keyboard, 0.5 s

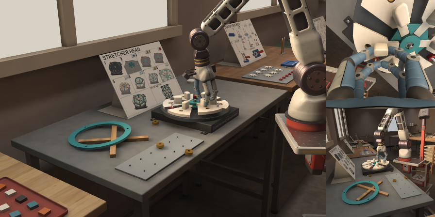R 172 482 1440, 15 99 5, -40 1 92, 27, tips 18 -21 147, 18 22 147, -18 6 142, -18 -6 142. Base. Camera 584, -1 34 94, 100 2 0

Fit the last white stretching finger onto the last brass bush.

> f11 x15 thumb 0 -1 0 index 0 1 0 ring 0 -1 0
